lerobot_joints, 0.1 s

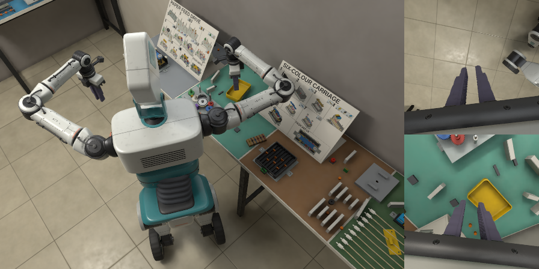R joints 100 81 -85 114 -86 107 -45, 366 -421 926, -2 -9 -100, 98 -21 0, 27. L joints 117 49 -108 98 107 -90 2, 470 260 937, 0 0 -100, -69 -72 0, 19. Torso joints 273. Base. Camera -719 -53 2150, 56 -9 -82, -23 -97 -6
{"right_j1.pos": 100.4, "right_j2.pos": 80.8, "right_j3.pos": -85.0, "right_j4.pos": 113.7, "right_j5.pos": -86.0, "right_j6.pos": 106.9, "right_j7.pos": -45.0, "right_grip.pos": 21, "left_j1.pos": 116.8, "left_j2.pos": 48.9, "left_j3.pos": -108.5, "left_j4.pos": 97.7, "left_j5.pos": 107.4, "left_j6.pos": -90.0, "left_j7.pos": 2.1, "left_grip.pos": 14, "t1.pos": 273.2, "forward.pos": 0.0, "left.pos": 0.0, "turn_left.pos": 0.0}

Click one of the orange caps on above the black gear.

{"right_j1.pos": 99.7, "right_j2.pos": 82.5, "right_j3.pos": -84.7, "right_j4.pos": 109.2, "right_j5.pos": -88.7, "right_j6.pos": 108.4, "right_j7.pos": -42.8, "right_grip.pos": 21, "left_j1.pos": 116.8, "left_j2.pos": 48.8, "left_j3.pos": -108.5, "left_j4.pos": 97.7, "left_j5.pos": 107.4, "left_j6.pos": -90.0, "left_j7.pos": 2.2, "left_grip.pos": 14, "t1.pos": 273.2, "forward.pos": 0.0, "left.pos": 0.0, "turn_left.pos": 0.0}
